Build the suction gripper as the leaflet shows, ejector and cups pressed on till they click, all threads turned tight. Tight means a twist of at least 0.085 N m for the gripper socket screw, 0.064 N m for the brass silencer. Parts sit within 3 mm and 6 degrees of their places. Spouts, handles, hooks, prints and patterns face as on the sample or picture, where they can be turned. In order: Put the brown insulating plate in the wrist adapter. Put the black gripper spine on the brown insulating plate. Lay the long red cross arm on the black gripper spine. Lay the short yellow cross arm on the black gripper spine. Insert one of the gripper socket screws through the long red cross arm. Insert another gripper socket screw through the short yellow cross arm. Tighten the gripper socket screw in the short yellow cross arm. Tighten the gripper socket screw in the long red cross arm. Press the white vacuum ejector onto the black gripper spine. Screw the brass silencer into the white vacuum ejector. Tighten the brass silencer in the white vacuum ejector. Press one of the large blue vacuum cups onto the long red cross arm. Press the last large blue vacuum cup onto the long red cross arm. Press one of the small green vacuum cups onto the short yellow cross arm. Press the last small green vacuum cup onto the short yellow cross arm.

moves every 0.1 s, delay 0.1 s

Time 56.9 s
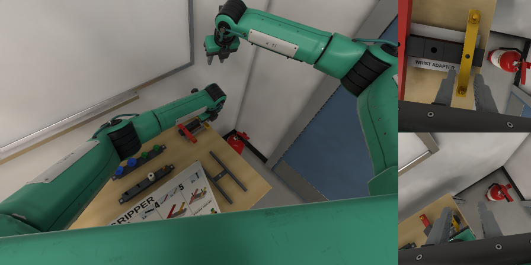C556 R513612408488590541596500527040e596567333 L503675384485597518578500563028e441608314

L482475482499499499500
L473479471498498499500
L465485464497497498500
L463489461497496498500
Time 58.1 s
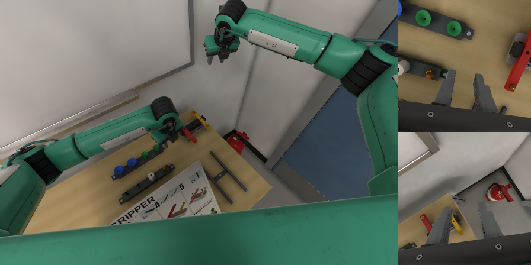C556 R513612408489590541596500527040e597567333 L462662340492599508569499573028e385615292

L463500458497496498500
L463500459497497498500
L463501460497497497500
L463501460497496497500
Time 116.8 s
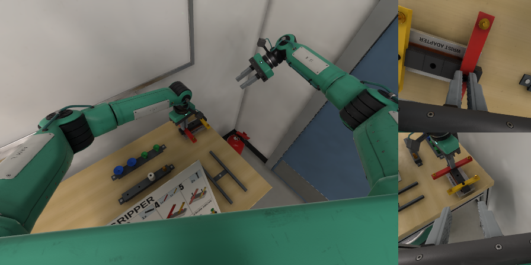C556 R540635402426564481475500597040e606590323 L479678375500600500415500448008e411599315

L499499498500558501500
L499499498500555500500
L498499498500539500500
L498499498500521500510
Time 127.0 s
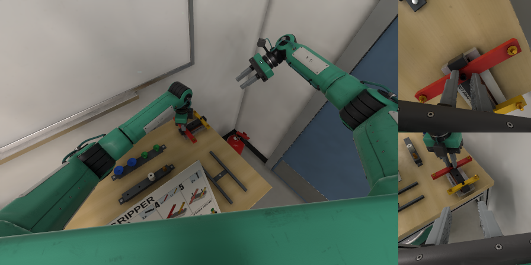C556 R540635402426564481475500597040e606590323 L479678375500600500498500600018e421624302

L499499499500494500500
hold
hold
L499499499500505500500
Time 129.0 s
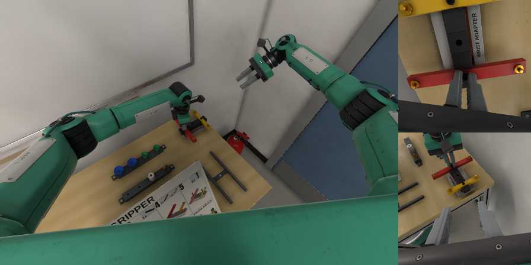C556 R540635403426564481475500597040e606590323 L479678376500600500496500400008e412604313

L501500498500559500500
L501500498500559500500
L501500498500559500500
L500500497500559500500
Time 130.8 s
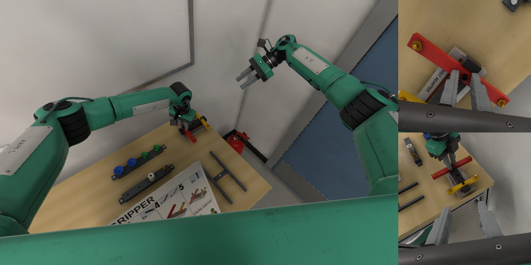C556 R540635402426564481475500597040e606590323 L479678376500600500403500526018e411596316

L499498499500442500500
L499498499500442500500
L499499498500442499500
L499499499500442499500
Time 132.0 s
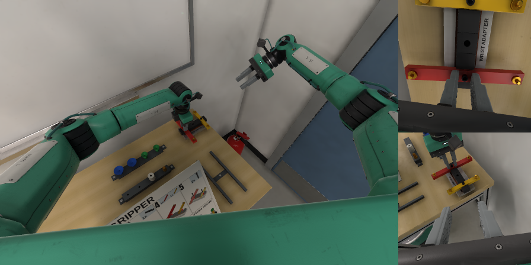C556 R540635402426564481475500597040e606590323 L479678376500600499567500425018e413608311

L499499498500442500500
L499499499500442500500
L499499499500442500500
L500499499500441500500
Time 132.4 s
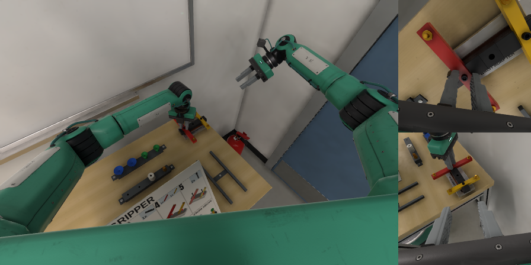C556 R540635402426564481475500597040e606590323 L479678376500600500599500512018e415613308

L500499499500442500500
L500498499500442500500e511514493
L499499498500442500500
L499499499500442500500
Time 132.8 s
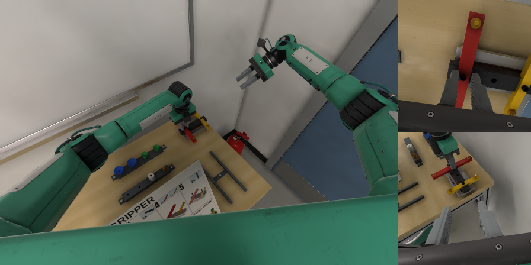C556 R540635402426564481475500597040e606590323 L479677376500600500564500577018e418619305

L499499499500445500500
L500499499500463500500
L499499499500482500482
L499499499500494500500
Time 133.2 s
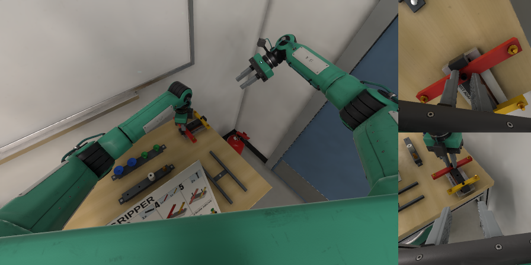C556 R540635402426564481475500597040e606590323 L479677376500600500505500600018e421622303

hold
hold
L499499499501504500500
L499499499501524500500
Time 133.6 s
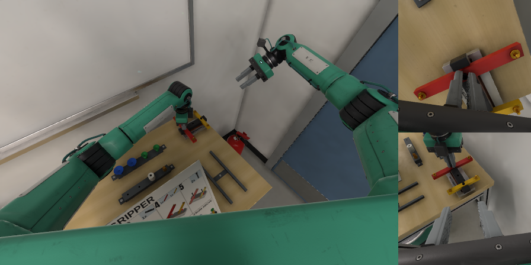C556 R540635402426564481475500597040e606590323 L479677376500600500502500600008e420622303

L499500499500547500500
L499500499500558501500
L499500499501559501500e496488508
L499500499501559500500
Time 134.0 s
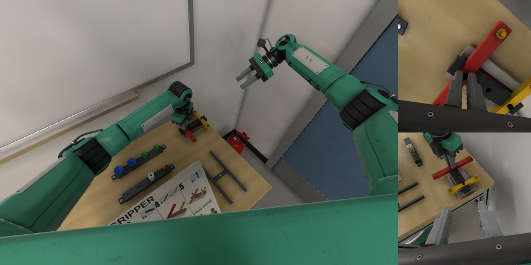C556 R540635403426564481475500597040e606590323 L479678376500600500572500570008e417617306

L499500499500560500500
L499500499500560500500
L499500499500559500500
L500500499500559500500
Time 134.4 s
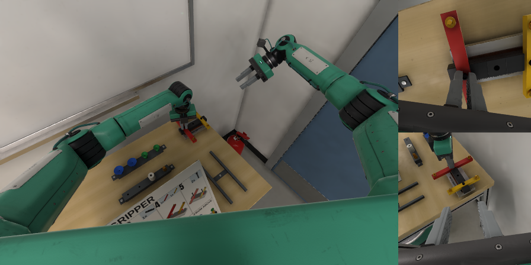C556 R540635403426564481475500597040e606590323 L479678376500600500600500500008e415612309

L500500499500560500500
L500500499500560500500
L500500499500560500500e500492505
L500501499500559500500
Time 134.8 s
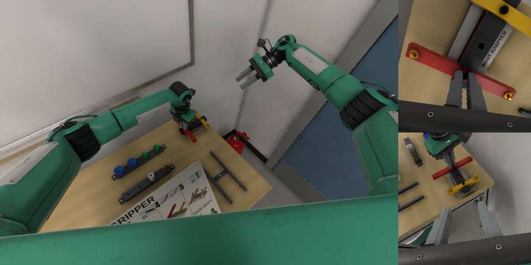C556 R540635403426564481475500597040e606590323 L479678376499600500564500423008e413607312

L500501499500560499500
L500501498500560499500
L500502498500560500500
L500502498500560500500
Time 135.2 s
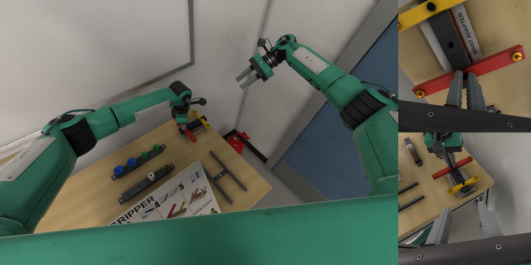C556 R540635403426564481475500597040e606590323 L479677376500600500482500402008e412602314

L500502498500558500500
L500503498500553500500
L500503497500546500500
L500503497500539500500
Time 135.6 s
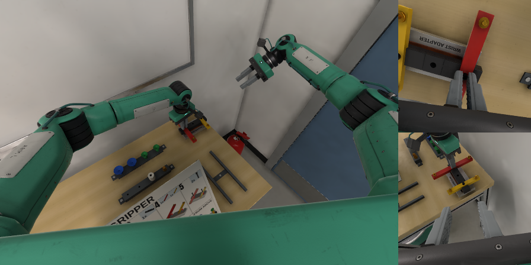C556 R540635403426564481475500597040e606590323 L479677376500600500417500445008e412598316

L500502497500533500500
L499502497500530500500
L499502497500527500500
L499502497500524500500
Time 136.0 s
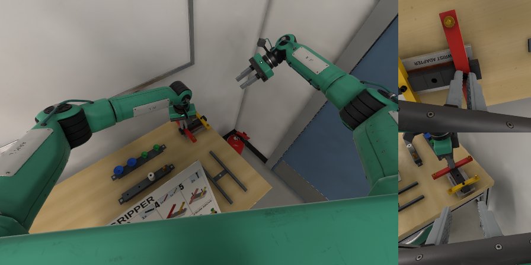C556 R540635402426564481475500597040e606590323 L479677376500600501401500489008e411596317

L499502497499520500500
L499502497499514500500
L499502498500508500500
L499502498500504500500
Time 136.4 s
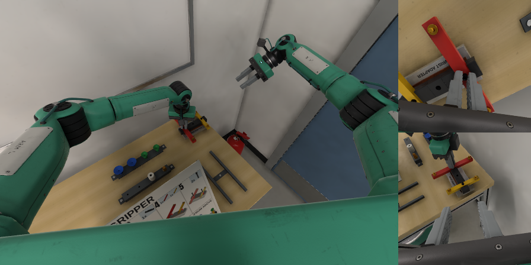C556 R540635402426564481475500597040e606590323 L479677376500600500401500514008e411595317

hold
hold
L499499499500500500510
L499496499
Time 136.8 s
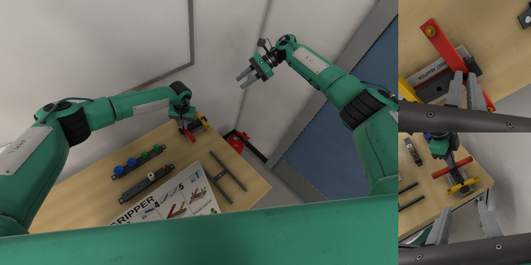C556 R540635403426564481475500597040e606590323 L479677376500600500401500516008e411595317

hold
hold
hold
hold
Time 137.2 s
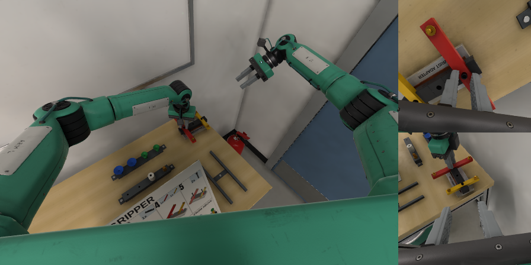C556 R540635402426564481475500597040e606590323 L479677376500600500401500516018e411595317

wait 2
L499491499
L498484496500497500524
L492479486498487500500e486497497
L485478473495474500500
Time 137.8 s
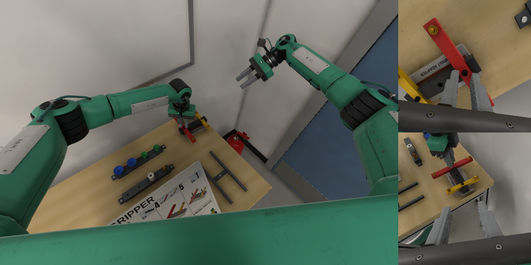C556 R540635402426564481475500597040e606590323 L478671373500600499400500508042e408593316

L480481462493462499500
L478487456492453498500
L477492453492449496500
L478495453492449495500
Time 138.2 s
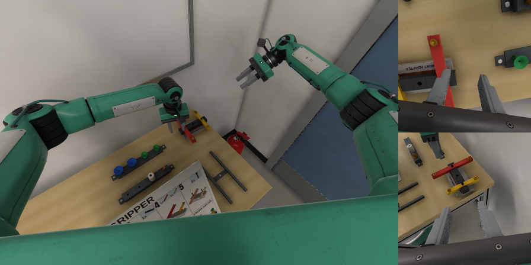C556 R540635402426564481475500597040e606590323 L471666359505600491411500455042e391595309

L478496454493449494500
L479497456494449493500
L479499458496450491500
L479500459497451491500
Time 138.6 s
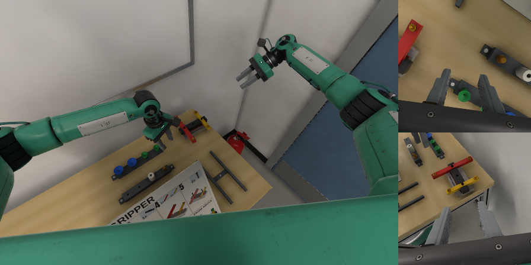C556 R540635402426564481475500597040e606590323 L461664339523597495474501404042e371600291

L479501459498452491500
L480503461500452492500
L480505464502455493500
L481507467502462494500
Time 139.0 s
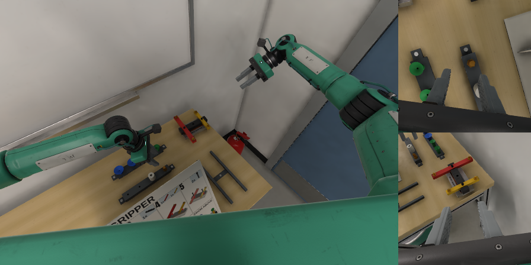C556 R540635403426564481475500597040e606590323 L454665325532594512534501406042e355603267

L486509476501475496500
L492509486501488498500
L497506493
hold
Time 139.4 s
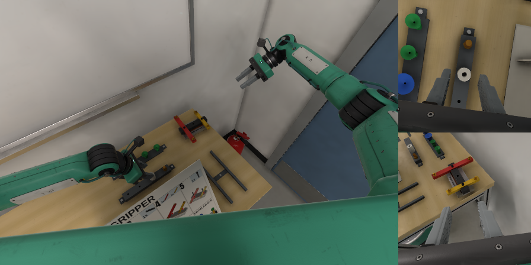C556 R540635403426564481475500597040e606590324 L448669316531592525562500421042e351604257

L500500499
hold
hold
hold
hold
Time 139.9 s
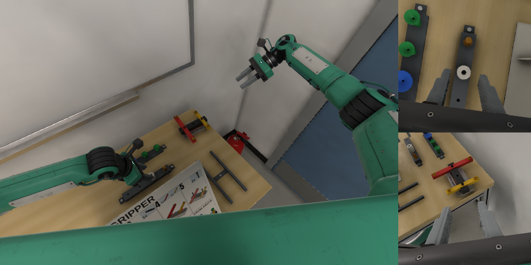C556 R540635403426564481475500597040e606590323 L448669316531592524561500421042e351604257

L501500500
hold
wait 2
L502503500
L503509501
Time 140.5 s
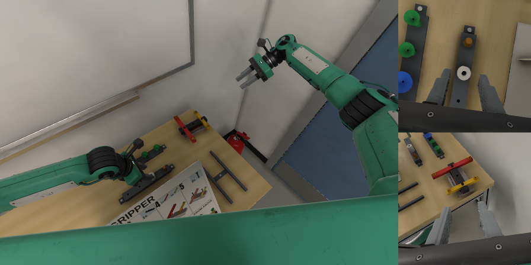C556 R540635403426564481475500597040e606590323 L448670316531592524561500421042e352605257

L504516501
L504521501
L502520501
L501516500
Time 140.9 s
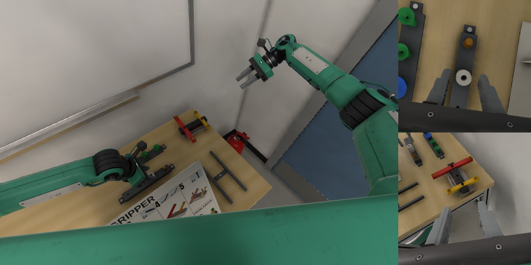C556 R540635403426564481475500597040e606590323 L450677317531592524561500421042e354609258

L500511499
L500508499
L500504499
hold
